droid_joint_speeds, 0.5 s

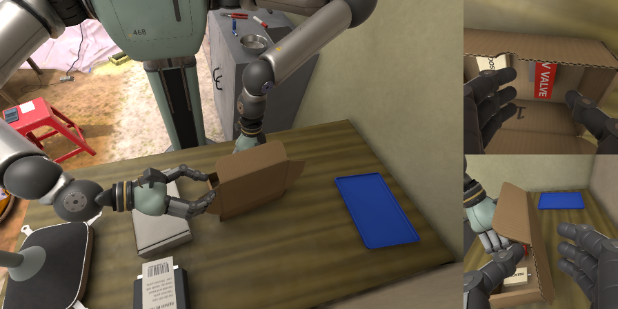R joints 76 38 -85 86 -28 36 151, 603 38 238, -2 95 -31, 100 2 0, 36, tips 0 -27 145, 23 26 147, 0 26 146, -23 26 147. L joints 100 44 -115 121 -67 -18 82, 495 201 84, 26 0 -96, -13 99 -3, 53, tips 0 36 145, 23 -35 147, 0 -35 146, -23 -34 147. Torso joints 736. Base. Camera 814 38 674, -54 16 -82, 25 97 2

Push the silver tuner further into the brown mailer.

[0.00, 0.00, 0.00, 0.00, 0.00, 0.00, 0.00, 0.71, 0.000, 0.000, 0.000, 0.000, 0.000, 0.000, 0.000, 0.000, 0.000, 0.000, 0.000, 0.000, -0.08, -0.03, -0.01, -0.13, 0.05, 0.04, -0.10, 0.57, 0.000, 0.000, 0.000, 0.000, 0.000, 0.000, 0.000, 0.000, 0.000, 0.000, 0.000, 0.000, 0.000, 0.000, 0.000, 0.000]
